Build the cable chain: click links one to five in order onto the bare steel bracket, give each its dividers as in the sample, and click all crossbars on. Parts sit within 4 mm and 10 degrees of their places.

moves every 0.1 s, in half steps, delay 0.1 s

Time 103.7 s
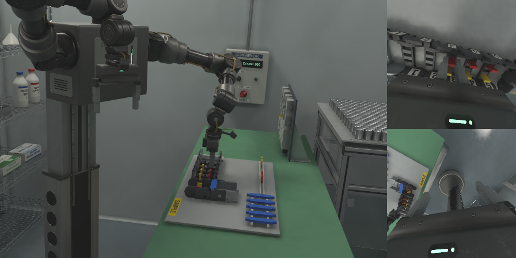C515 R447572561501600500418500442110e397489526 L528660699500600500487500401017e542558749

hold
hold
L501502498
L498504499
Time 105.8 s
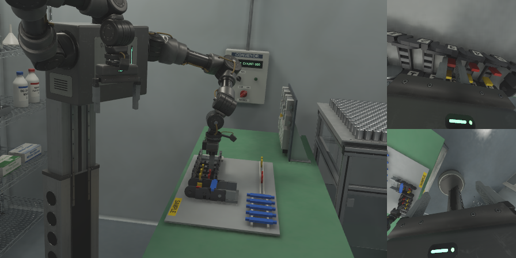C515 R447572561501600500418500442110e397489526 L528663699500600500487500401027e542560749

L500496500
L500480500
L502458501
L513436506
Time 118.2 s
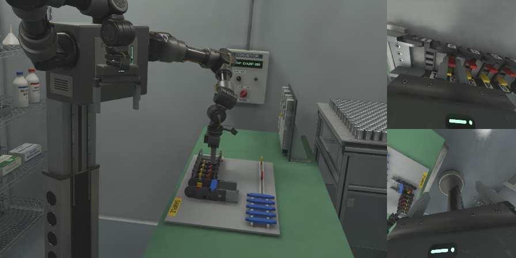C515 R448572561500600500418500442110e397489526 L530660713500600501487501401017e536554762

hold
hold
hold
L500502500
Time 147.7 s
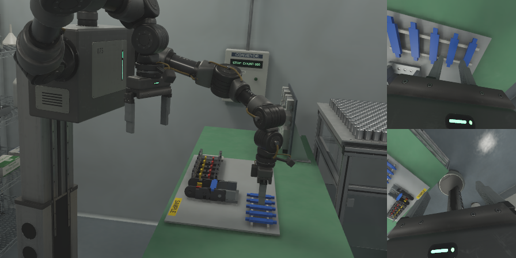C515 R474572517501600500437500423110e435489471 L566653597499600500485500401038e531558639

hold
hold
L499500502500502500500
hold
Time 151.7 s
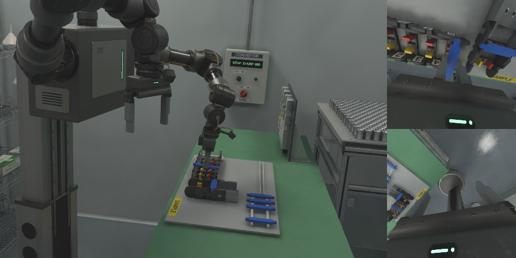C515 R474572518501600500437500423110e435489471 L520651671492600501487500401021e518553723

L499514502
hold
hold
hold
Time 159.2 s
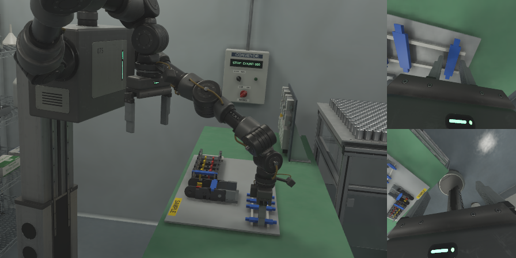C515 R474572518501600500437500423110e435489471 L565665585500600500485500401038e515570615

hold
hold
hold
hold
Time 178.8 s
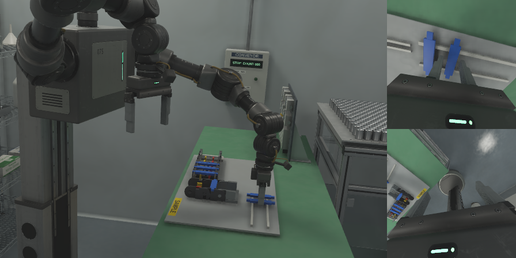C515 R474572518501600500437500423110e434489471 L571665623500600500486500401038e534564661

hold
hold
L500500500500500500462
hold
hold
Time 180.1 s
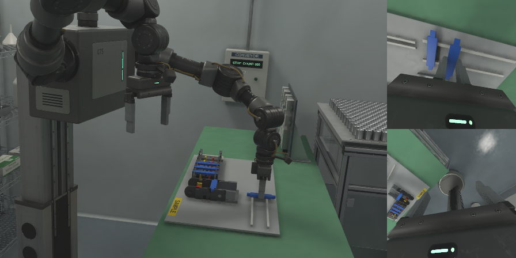C515 R474572518501600500437500423110e434489471 L570657624501600500486500401021e535560664

L463446574
L448474602500500504500
L441490617500498504500e479482628
L440498618500498504500
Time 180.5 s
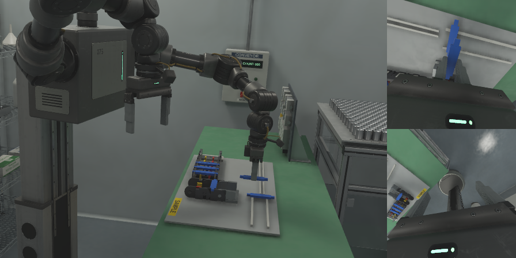C515 R474572517501600500437500423110e434489471 L563647639499600500486500401021e535553682

L438500617500500504500
L437502616501500506500
L438500614
L439500615501498506500
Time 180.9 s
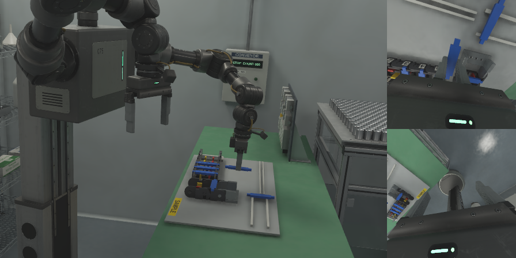C515 R474572518501600500437500423110e435489471 L551647663497600500486500401021e528550707

L440500618
L439500615500500504500
L438500617500500504500
L442500612
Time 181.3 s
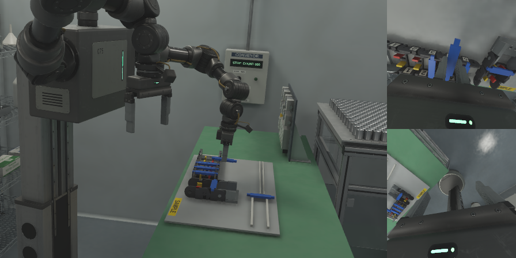C515 R474572518501600500437500423110e434489471 L538647687494600500487500401021e515548728

L443502610502498504500
L449510596
L458522578501500503500
L474530552
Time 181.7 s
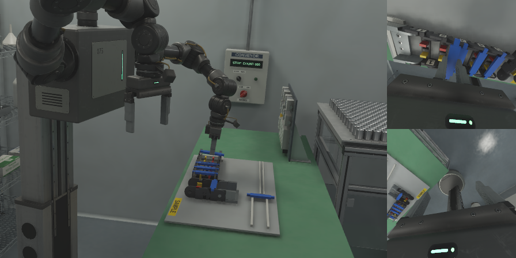C515 R474572518501600500437500423110e435489471 L528648708492600501487500401021e499546743

L487532528
L496524510
L499512502
hold
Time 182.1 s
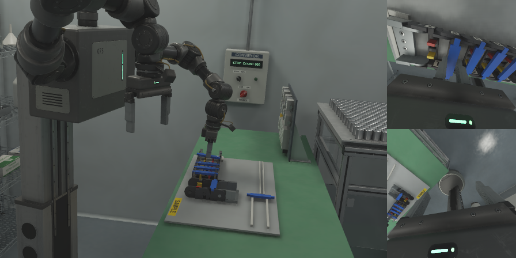C515 R474572518501600500437500423110e434489471 L525654714492600501487500401021e495547745

L498500499
hold
hold
hold
hold
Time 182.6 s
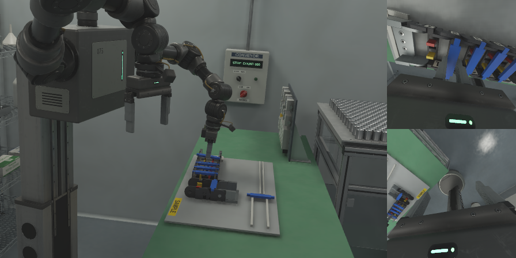C515 R474572518501600500437500423110e435489471 L525654714492600501487500401021e495547745

L501506498
L501512498
L503512499
L506508499
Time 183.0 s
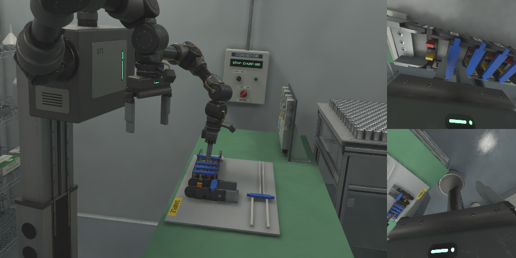C515 R474572518501600500437500423110e435489471 L525655713492600501487500401021e496548745

L506506499499498497500
L503506499500498493500
L500508500500500488500
L500512500499500487500
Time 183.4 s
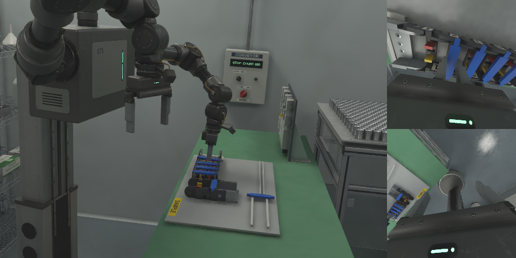C515 R474572518501600500437500423110e435489471 L526657713494600501488500401021e496548745

L500514500498500492500
L500518500
hold
L500516500
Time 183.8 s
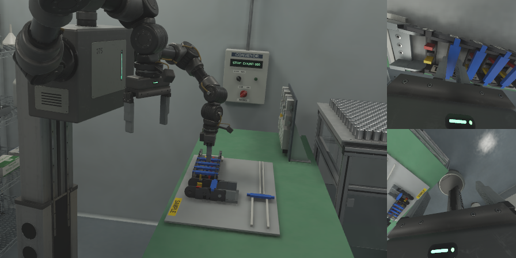C515 R473572517501600500437501423110e435489471 L526658713500600500488500401021e494548746

L500510500
L500504500
L500500500
L500496500
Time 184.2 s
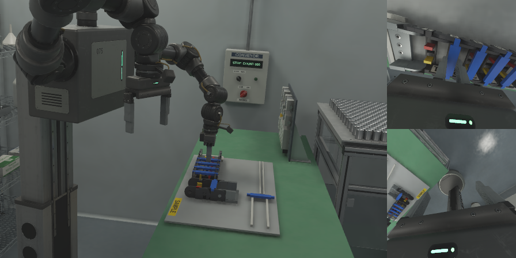C515 R474572518501600500437500423110e435489471 L526658713500600500488500401021e494548746

L500494500
hold
hold
L498498499
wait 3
L500500500
hold
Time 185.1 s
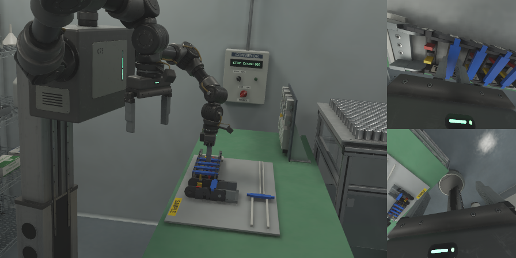C515 R474572518501600500437500423110e435489471 L526658713500600500488500401021e494548747

hold
hold
L500500500500500500517
hold
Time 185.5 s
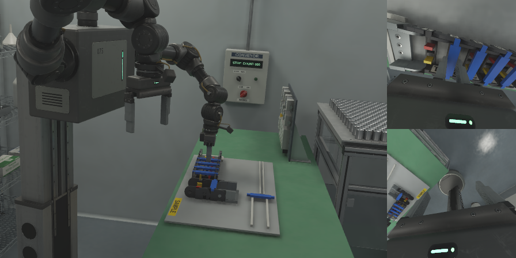C515 R474572518501600500437500423110e435489471 L526658713500600500488500401021e494548747

hold
hold
L498494499
L501474498
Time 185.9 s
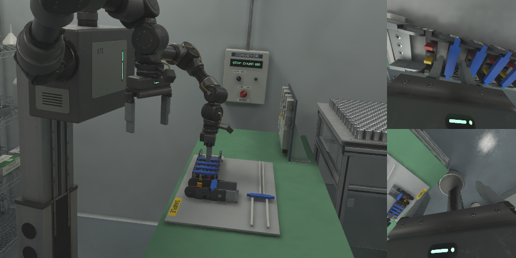C515 R474572518501600500437500423110e435489471 L526658713500600500488500401038e494548747

L505456492
L519450469
L533456443
L552474417500502500500
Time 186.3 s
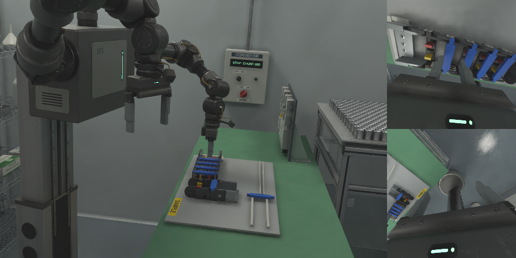C515 R474572518501600500437500423110e435489471 L528650710500600500488500401038e493546747

L563490400
L567498393
L567500393
L566500395e581512409
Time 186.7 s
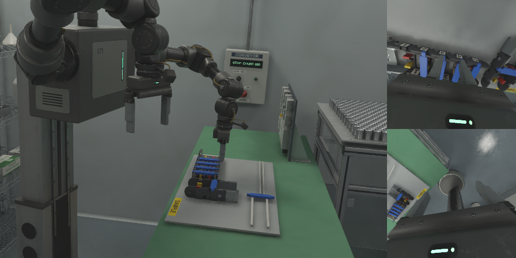C515 R474572518501600500437500423110e435489471 L540647689500600500487500401038e507549736

L563500396500502500500e577504404
L565498392e567510400
L565498392e560512396
L567500393e554508392
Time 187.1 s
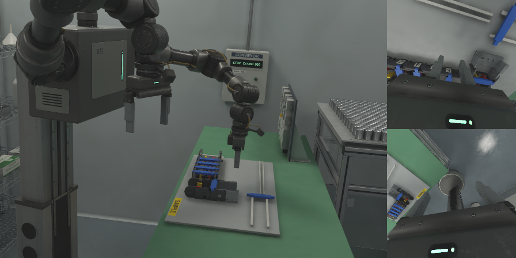C515 R474572518501600500437500423110e434489471 L553647668500600500486500401038e523551716

L565502397
L564500398501502498500
L558508404
L546522423
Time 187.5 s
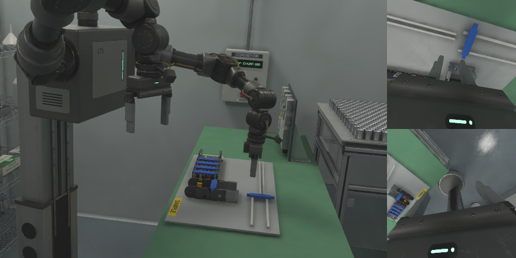C515 R474572518501600500437500423110e435489471 L567648646500600500486500401038e533553693

L533536443
L518542471
L507538493
L501522503
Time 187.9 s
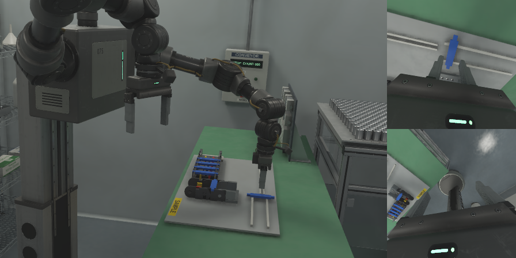C515 R474572517501600500437500423110e435489471 L572655636500600501486501401038e535558675

L501506503498500499500
hold
hold
L500520500
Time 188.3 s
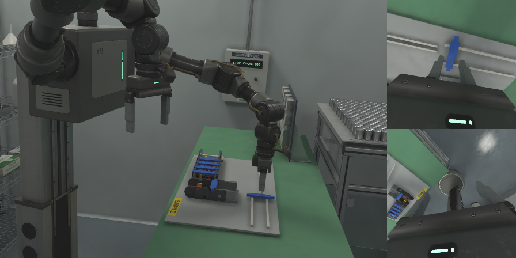C515 R474572518501600500437500423110e435489471 L572656636500600500485500401038e535559675

L500538500
L497544501
L500534500
L500520500
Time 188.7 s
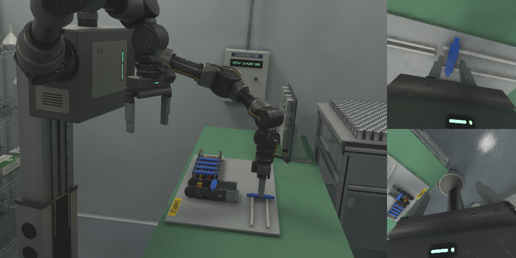C515 R474572518501600500437500423110e435489471 L572663636500600500485500401038e534563672

hold
hold
hold
L500500500500500500462
hold
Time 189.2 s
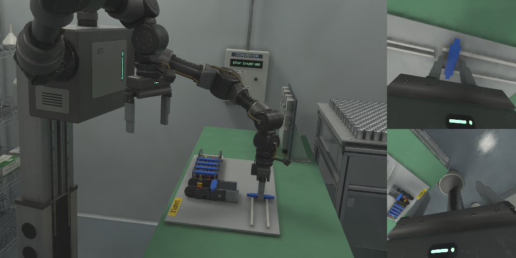C515 R474572518501600500437500423110e435489471 L572665636500600500485500401038e533565671

hold
hold
L499496502
L499478502
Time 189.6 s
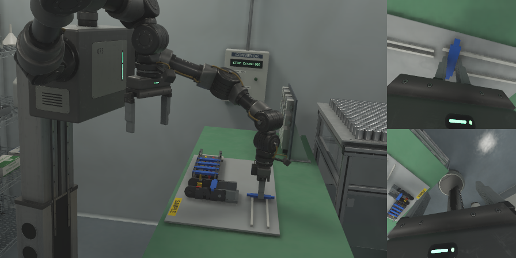C515 R474572518501600500437500423110e435489471 L572665636500600500485500401021e533565671

L499454502
L499430506
L491418518
L473432554
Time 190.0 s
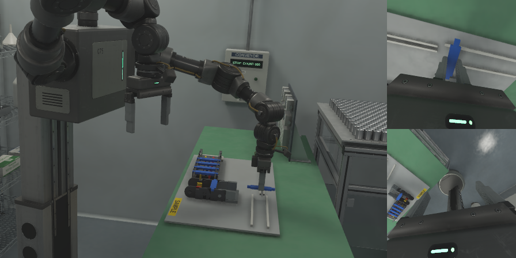C515 R474572518501600500437500423110e435489471 L572655637500600500485500401021e534560675

L453460591501498503500
L443484613500498504500
L439496620
L440502618501500506500e454488611
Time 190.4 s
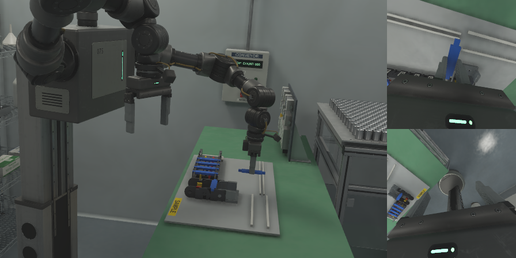C515 R474572518501600500437500423110e434489471 L563647655499600500486500401021e532553696

L438500617501500506500e452482602
L439498615501500506500
L438500614500498504500
L438500617500498504500
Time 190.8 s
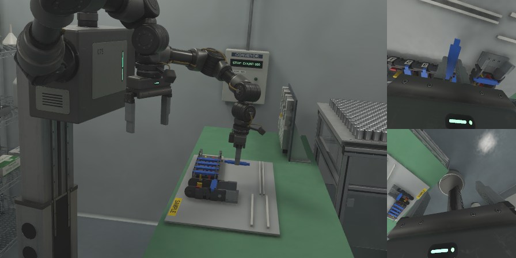C515 R474572518501600500437500423110e434489471 L551647679496600501486500401021e522550718

L440500618500498504500
L440500618501500506500
L441500614
L442500612501500503500
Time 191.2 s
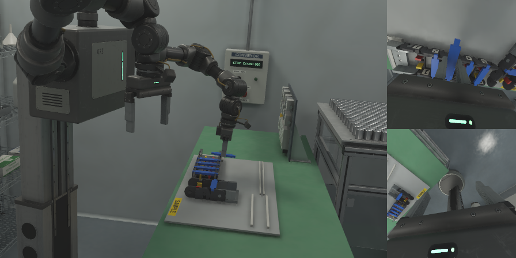C515 R474572518501600500437500423110e434489471 L539647704493600501487500401021e507548736

L446504605501498503500
L455516587
L465528568
L479534541
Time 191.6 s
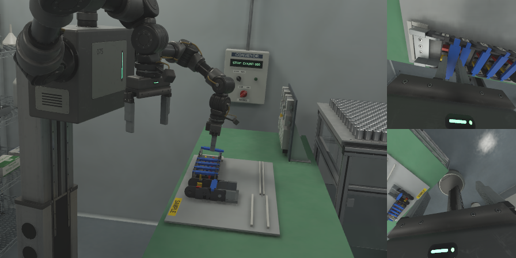C515 R474572518501600500437500423110e434489471 L529649723492600501488500401021e492545748

L491530518
L499518502502500501500
hold
L500500500500500500500
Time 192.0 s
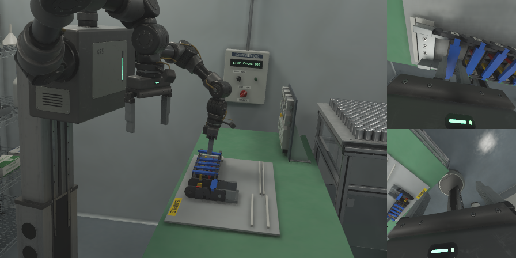C515 R474572518501600500437500423110e434489471 L527654727491600501488500401021e491546748

hold
hold
hold
hold
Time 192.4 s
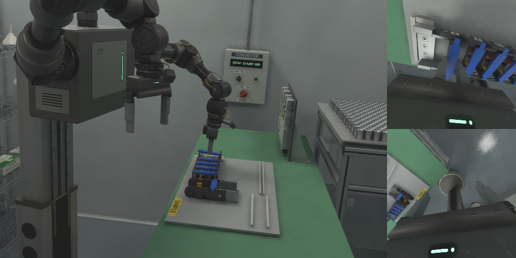C515 R474572518501600500437500423110e434489471 L527654727492600501488500401021e491546748

hold
hold
L498506499
L501512498
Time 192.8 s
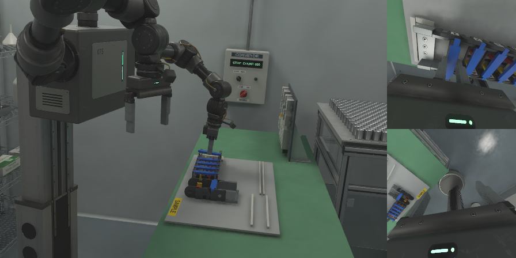C515 R474572518501600500437500423110e434489471 L527654727491600501488500401021e491546748

L504512498
L506506499
L503504499499500497500
L501506498500500493500
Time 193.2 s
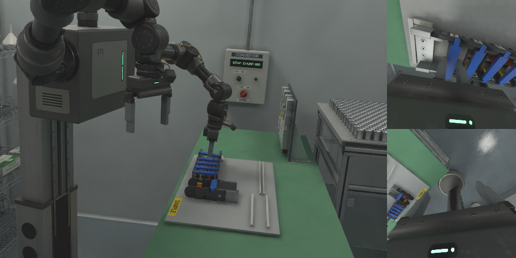C515 R474572518501600500437500423110e434489471 L527656727491600501488500401021e492547748

L500510500499500487500
L500512500499500487500
L500514500498500492500
L500518500499500497500
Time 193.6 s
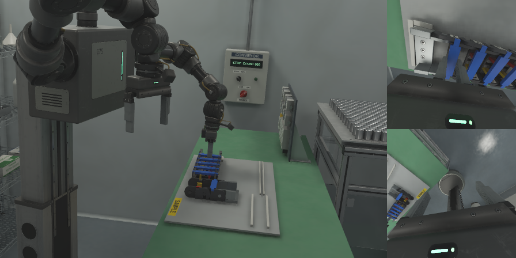C515 R474572518501600500437500423110e434489471 L527658727500600500488500401021e489547749

hold
hold
L500510500
L500504500
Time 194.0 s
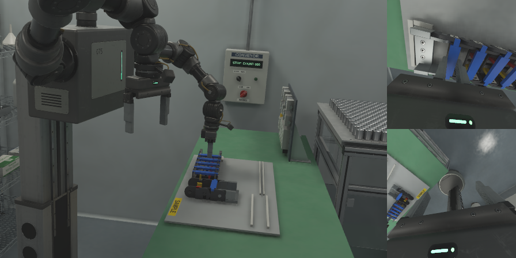C515 R473572517501600500437501423110e434489471 L527658727500600500488500401021e489547750

L500500500
L500496500
hold
hold
L498498499
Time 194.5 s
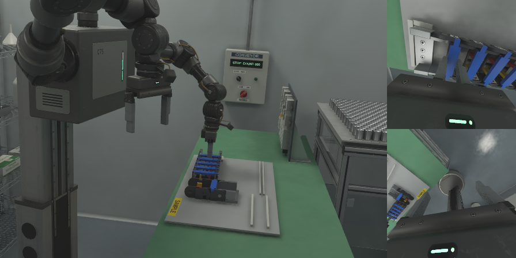C515 R474572518501600500437500423110e434489471 L527658727500600500488500401021e488547750

hold
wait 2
L498498499500500500523
hold
hold
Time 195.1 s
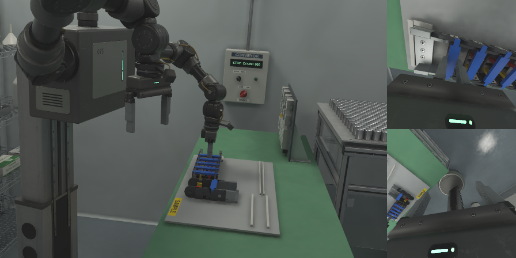C515 R474572518501600500437500423110e434489471 L527658727500600500488500401028e488547750

L500500500
L500500500
L500484500
L502464501
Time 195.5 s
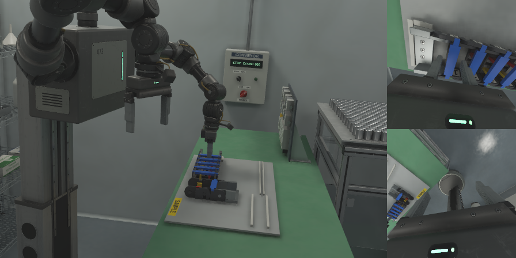C515 R474572518501600500437500423110e434489471 L527658727500600500488500401044e488547750

L513444499
L525434494
L543426492
L560424491
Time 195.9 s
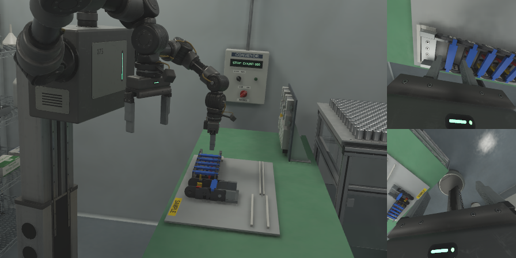C515 R474572518501600500437500423110e434489471 L530646727500600500488500401044e486544751

L566430489
L562438492
L549450493
L536462495
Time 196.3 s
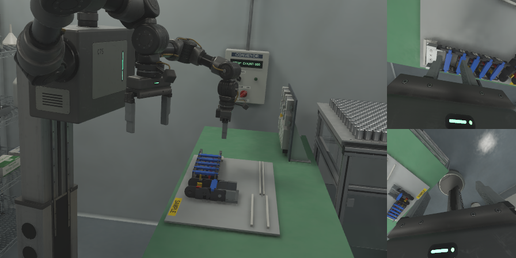C515 R474572518501600500437500423110e434489471 L543632725500600500488500401044e491542749

L522478495
L510492499
L502498501
hold
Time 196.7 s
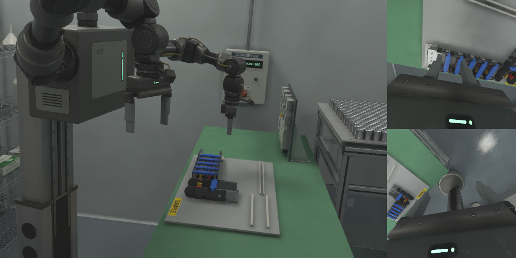C515 R474572518501600500437500423110e434489471 L547628724500600500488500401044e495542747

hold
hold
hold
hold
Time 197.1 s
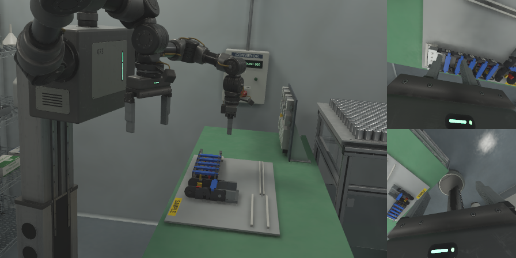C515 R474572518501600500437500423110e434489471 L547628724500600500488500401044e495542747

hold
hold
